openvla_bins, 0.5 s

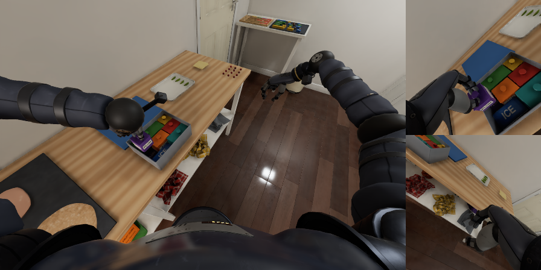R 332 -189 677, -1 58 81, -85 -44 30, 26, tips 15 26 124, 23 67 126, 7 68 125, -10 41 66, -22 39 59. L -233 1 492, -1 56 83, 75 55 -37, 14, tips 15 -35 124, 24 -64 125, 6 -63 125, -10 -42 56, -22 -41 51. Base. Camera 571, 0 -57 -82

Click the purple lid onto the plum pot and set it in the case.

128 128 128 128 128 128 70 128 128 128 128 128 128 128 128 128 128 128 128 128 128 128 128 133 135 128 128 126 0 128 128 128 128 128 128 128 128 128 128 128 128 128 128 128 128 128 128
